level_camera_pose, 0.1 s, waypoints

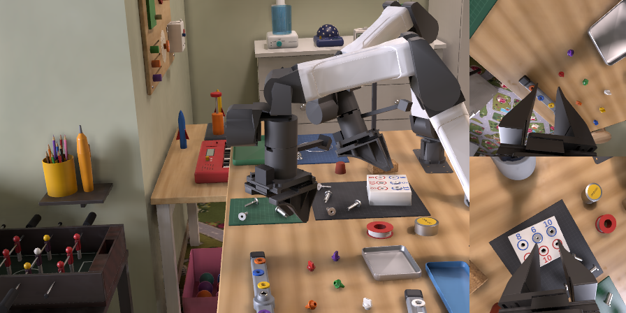R 325 496 1366, 30 89 -33, -37 -21 -91, 36. L 92 477 1078, -3 100 2, 64 4 -77, 36. Camera 580, -2 32 95, 100 5 0
R581624591530589467463479409036 L523619519497600502564504423036

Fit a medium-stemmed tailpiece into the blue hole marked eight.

R579622590519593468479472406036 L523619519498600503563504423035
